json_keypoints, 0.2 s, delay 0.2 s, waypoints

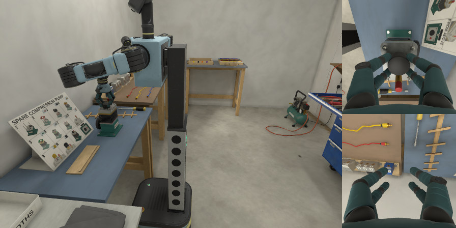R 369 -410 326, 32 -19 -93, 2 98 -19, 44, tips 19 -30 131, 19 30 131, -19 30 131, -19 -30 131. L 345 -6 198, 0 0 -100, 100 0 0, 29, tips 19 22 131, 19 -23 131, -19 -23 131, -19 22 131. Base. Camera -204 1111 667, 11 -90 -42, -99 -12 0
{"right": {"points": [330.9, -387.7, 437.4, 368.7, -441.4, 332.0, 370.2, -379.0, 320.0], "thumb": [18.8, -29.9, 130.7], "index": [18.6, 29.9, 131.2], "middle": [-18.6, 29.6, 131.0], "ring": [-18.6, -30.2, 131.1]}, "left": {"points": [344.8, -6.3, 317.5, 369.4, -6.3, 197.5, 320.2, -6.4, 197.5], "thumb": [18.7, 22.4, 131.0], "index": [18.6, -23.0, 131.0], "middle": [-18.6, -22.8, 130.7], "ring": [-18.6, 22.5, 130.8]}, "base": [0.0, 0.0, 0.000]}

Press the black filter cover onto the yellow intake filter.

{"right": {"points": [331.4, -387.9, 437.5, 368.6, -441.5, 331.9, 370.1, -378.9, 319.9], "thumb": [18.8, -30.5, 130.7], "index": [18.6, 30.2, 131.2], "middle": [-18.6, 29.8, 131.0], "ring": [-18.6, -30.3, 131.1]}, "left": {"points": [344.8, -6.3, 323.2, 362.4, -6.4, 203.3, 327.3, -6.5, 203.2], "thumb": [18.6, 20.1, 130.5], "index": [18.6, -19.3, 130.0], "middle": [-18.6, -20.8, 130.7], "ring": [-18.6, 20.8, 130.7]}, "base": [-0.1, 0.4, 0.000]}
